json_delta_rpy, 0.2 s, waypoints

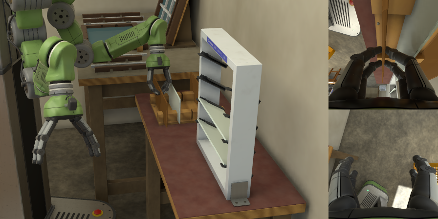R 271 -531 943, 15 -42 -89, -79 -59 15, 126, tips 18 -74 147, 18 74 147, -18 74 147, -18 -74 147. L 408 198 814, 11 -35 -93, 95 31 0, 0, tips 18 8 147, 18 -8 147, -18 -8 146, -18 8 147. Base. Camera 636 -1527 1557, -11 90 -43, 99 12 0

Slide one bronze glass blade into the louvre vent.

{"right": {"position": {"x": 0.1, "y": 0.2, "z": 0.2}}, "left": {"position": {"x": 0.2, "y": 0.4, "z": 0.5}, "rotation": {"roll": 0.0, "pitch": -0.1, "yaw": 0.0}, "thumb": {"thumb_x": 0.0, "thumb_y": -23.3, "thumb_z": -13.5}, "index": {"index_x": 0.0, "index_y": 33.4, "index_z": -21.5}, "middle": {"middle_x": 0.0, "middle_y": 32.3, "middle_z": -20.4}, "ring": {"ring_x": 0.0, "ring_y": -32.3, "ring_z": -21.5}}, "base": {"forward": 0.1, "left": -0.1, "turn_left": 0.0}}
